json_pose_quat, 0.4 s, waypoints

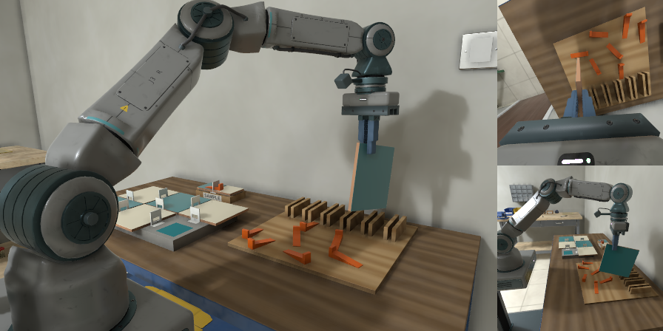R 619 -226 1077, -2 -2 -100, 25 97 -2, 8. Base. Camera -132 -457 1202, 78 59 -21, 60 -80 -2
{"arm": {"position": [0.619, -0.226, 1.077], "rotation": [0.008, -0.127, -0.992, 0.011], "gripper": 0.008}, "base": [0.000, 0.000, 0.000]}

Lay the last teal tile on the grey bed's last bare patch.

{"arm": {"position": [0.586, -0.162, 1.057], "rotation": [0.156, -0.318, -0.935, 0.030], "gripper": 0.000}}
